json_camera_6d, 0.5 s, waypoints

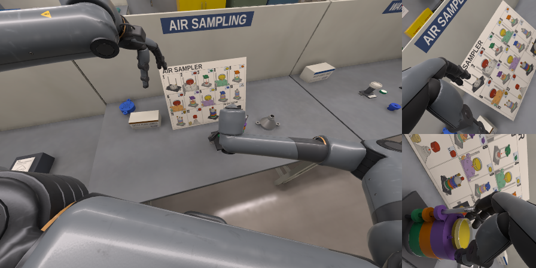R 147 -50 600, 51 35 78, -25 -81 52, 52, tips 16 13 123, 27 84 124, 6 78 125, -14 43 57. L -158 -202 451, 0 57 82, -29 78 -55, 96, tips 17 9 123, 29 -104 124, 6 -104 125, -13 -40 67. Base. Camera 591, 0 -58 -81
{"right": {"position": [0.147, -0.050, 0.600], "rotation": [-0.820, 0.468, 0.331, -0.253, -0.814, 0.524], "gripper": 0.052, "thumb": [0.016, 0.013, 0.123], "index": [0.027, 0.084, 0.124], "middle": [0.006, 0.078, 0.125], "ring": [-0.014, 0.043, 0.057]}, "left": {"position": [-0.158, -0.202, 0.451], "rotation": [0.956, 0.240, -0.166, -0.292, 0.785, -0.547], "gripper": 0.096, "thumb": [0.017, 0.009, 0.123], "index": [0.029, -0.104, 0.124], "middle": [0.006, -0.104, 0.125], "ring": [-0.013, -0.040, 0.067]}, "base": [0.000, 0.000, 0.000]}

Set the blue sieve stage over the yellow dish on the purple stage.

{"right": {"position": [0.150, -0.058, 0.588], "rotation": [-0.824, 0.464, 0.325, -0.252, -0.815, 0.522], "gripper": 0.071, "thumb": [0.016, 0.003, 0.123], "index": [0.028, 0.092, 0.124], "middle": [0.006, 0.090, 0.125], "ring": [-0.014, 0.042, 0.062]}, "left": {"position": [-0.224, -0.201, 0.523], "rotation": [0.999, -0.025, 0.021, 0.033, 0.822, -0.569], "gripper": 0.096, "thumb": [0.017, 0.013, 0.122], "index": [0.029, -0.106, 0.124], "middle": [0.006, -0.107, 0.125], "ring": [-0.013, -0.040, 0.067]}, "base": [0.000, 0.000, 0.000]}
